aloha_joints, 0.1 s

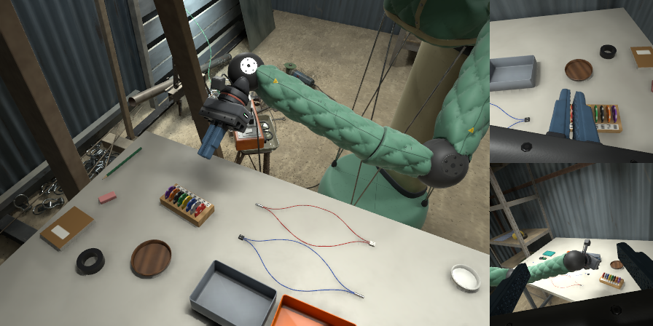R joints 40 47 -24 118 -69 48 -34, 725 -153 498, 25 97 -7, 97 -25 -1, 110. L joints 38 26 -38 99 -12 -92 -130, 916 265 186, 67 51 -54, 46 -86 -24, 5. Torso joints 771. Camera 1058 829 735, -27 -65 -71, -93 38 1
[0.657, 0.453, -0.672, 1.727, -0.204, -1.614, -2.273, 0.05, 0.695, 0.815, -0.418, 2.059, -1.197, 0.831, -0.593, 1.00, 0.771]

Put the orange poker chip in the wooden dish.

[0.706, 0.380, -0.719, 1.568, -0.245, -1.626, -2.262, 0.07, 0.695, 0.816, -0.418, 2.060, -1.197, 0.830, -0.592, 1.00, 0.771]
